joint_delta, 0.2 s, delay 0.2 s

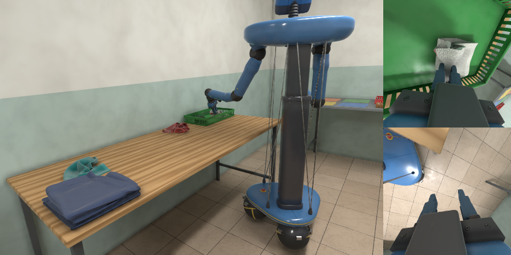R joints -7 -8 123 1 -107 -82, 402 -170 91, 15 4 -99, 99 -1 15, 50. L joints 46 25 74 27 -93 12, 514 520 68, 38 -26 -89, 73 -51 46, 14. Torso joints 709. Base. Camera -1683 546 505, 96 9 -26, 8 -100 -5

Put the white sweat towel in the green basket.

L531495455526533450493 B500500500
